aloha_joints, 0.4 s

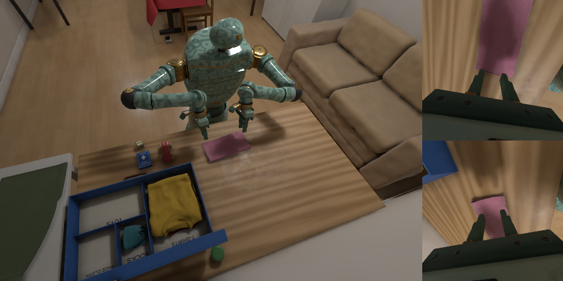R joints 122 55 -94 135 -130 98 141, 494 -187 859, 35 8 -93, -94 2 -35, 34. L joints 102 19 -74 119 114 -128 50, 505 23 857, 35 -8 -93, -94 -2 -35, 35. Torso joints 135. Base. Camera 1031 -356 1677, -51 20 -84, 31 95 4
[1.785, 0.337, -1.298, 2.070, 1.997, -2.241, 0.864, 0.32, 2.126, 0.966, -1.633, 2.352, -2.269, 1.702, 2.464, 0.31, 0.135, 0.000, 0.000, 0.000]

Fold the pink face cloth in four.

[1.791, 0.341, -1.295, 2.064, 2.012, -2.239, 0.858, 0.32, 2.129, 0.966, -1.629, 2.349, -2.259, 1.705, 2.460, 0.31, 0.135, 0.000, 0.000, 0.000]
